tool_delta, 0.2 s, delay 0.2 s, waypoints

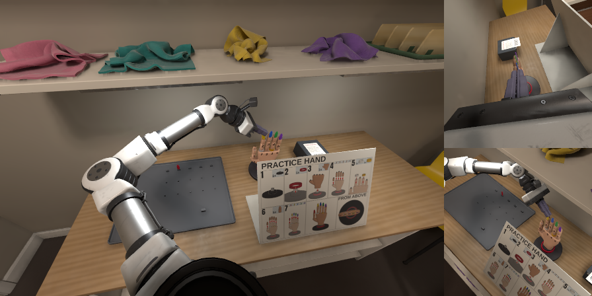R 166 379 515, 83 55 11, 13 -1 -99, 1. Base. Camera 631, 0 67 74, 100 0 0

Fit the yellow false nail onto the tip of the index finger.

R499499506500491500499 B500499500
